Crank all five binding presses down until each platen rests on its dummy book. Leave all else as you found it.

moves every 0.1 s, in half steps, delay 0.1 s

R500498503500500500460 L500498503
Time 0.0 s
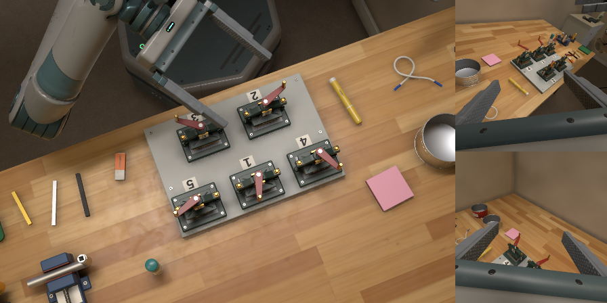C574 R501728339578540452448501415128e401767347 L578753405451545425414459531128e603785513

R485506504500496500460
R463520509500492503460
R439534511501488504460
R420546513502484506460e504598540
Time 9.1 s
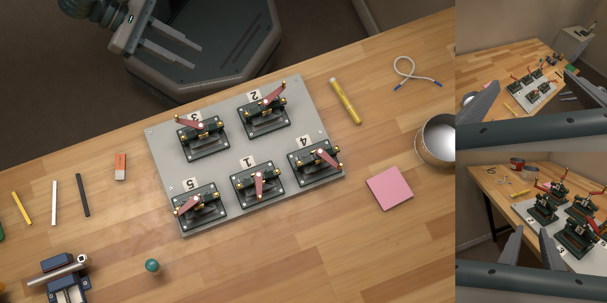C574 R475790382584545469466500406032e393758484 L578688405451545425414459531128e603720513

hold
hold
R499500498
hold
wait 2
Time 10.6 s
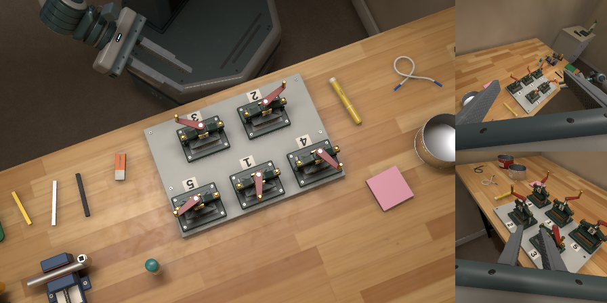C574 R469776361579553469464500407032e384762454 L578688405451545425414459531128e603720513

R486508422
R494530445502502506500
R502544470502502506500
R506540488
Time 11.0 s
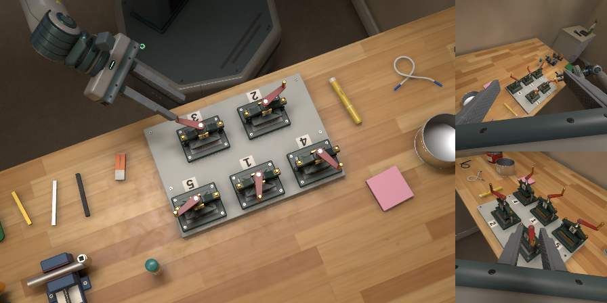C574 R467778347576557470463500407032e383762443 L578688405451545425414459531128e603720513

R505532496
R503518500
hold
hold
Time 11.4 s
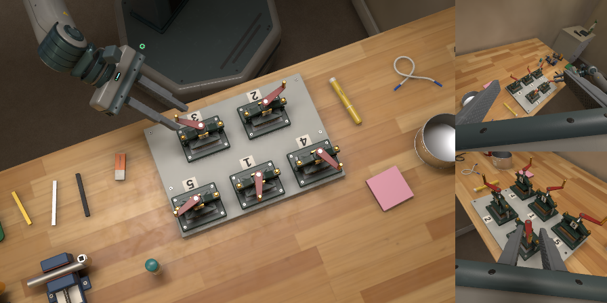C574 R468784346575559469462500407032e385764443 L578688405451545425414459531128e603720513

R500498503500500503468
hold
hold
hold
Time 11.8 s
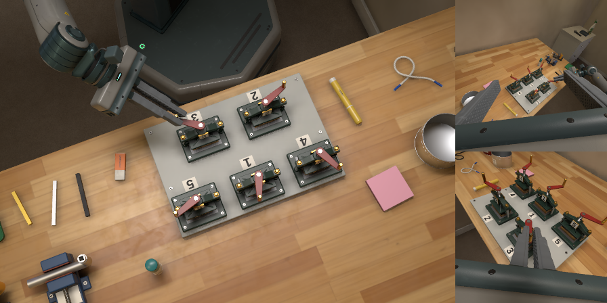C574 R468784346574559469462500407007e385764443 L578688405451545425414459531128e603720513

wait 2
R508498522e511506517
R518498542
R544498557
R568498556
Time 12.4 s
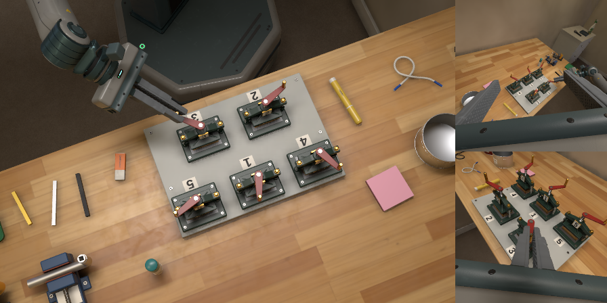C574 R470784350574559469462500408007e387765447 L578688405451545425414459531128e603720513

R592498534
R604498501
R597498461e578540437
R577498427e571532412
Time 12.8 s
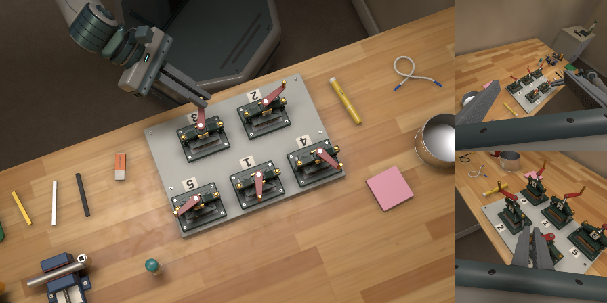C574 R485784355574560469462499408007e398771444 L578688405451545425414459531128e603720513

R539498405e545516402 L496498501
R501498396e515500403
R459498405e485486424
R424498422e463478451
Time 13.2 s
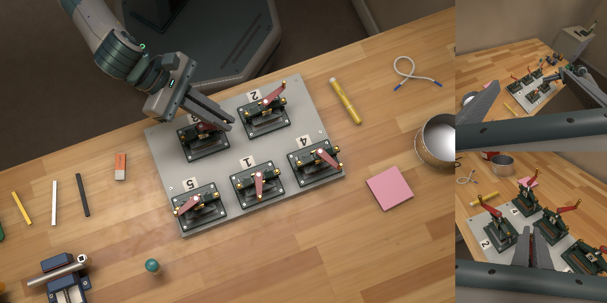C574 R492784338574560470463500407007e403772427 L578688405451545425414459531128e603720513

R399498458499502498500
R389498497
R399498540
R418498574
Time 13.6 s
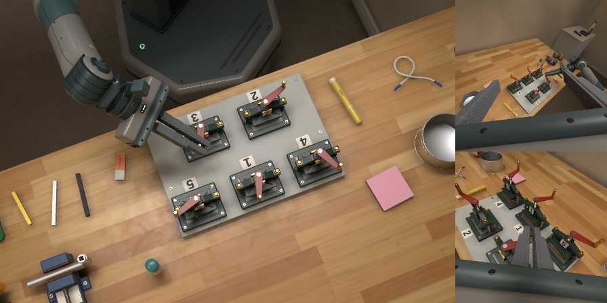C574 R476785332575559470462500407007e392767429 L578688405451545425414459531128e603720513

R455498598e472490602
R493498609e496498603
R535498600e522510588
R569500583e542520561
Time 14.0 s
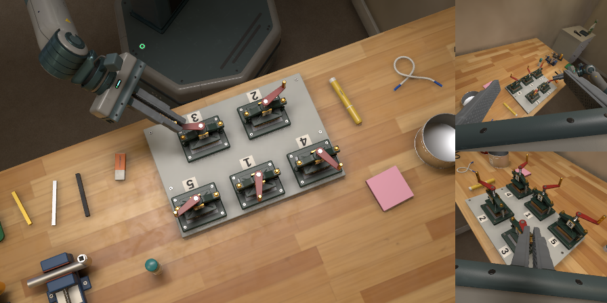C574 R469785347574559469461500408007e389766447 L578688405451545425414459531128e603720513

R596500549e561532518
R608500513e576540480
R600500468e575540440
R582500433e569532413
